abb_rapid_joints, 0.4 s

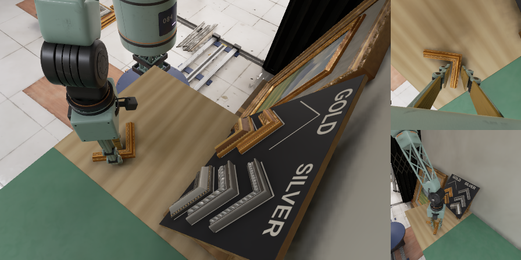R joints 56 45 106 1 29 -102, 455 -631 27, 1 0 -100, 71 -71 0, 36. Torso joints 153. Base. Camera 791 -793 687, -25 47 -85, 81 59 8
MoveAbsJ [56.2,45.3,105.9,0.7,28.6,-101.7], vmax, fine, tool0;
g_MoveTo 35.6;
Set_torso [152.7];
Set_base [0.0,0.0,0.0];

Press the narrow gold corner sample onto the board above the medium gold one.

MoveAbsJ [56.2,45.1,105.9,0.7,28.8,-101.7], vmax, fine, tool0;
g_MoveTo 0.0;
Set_base [0.0,-0.1,0.0];
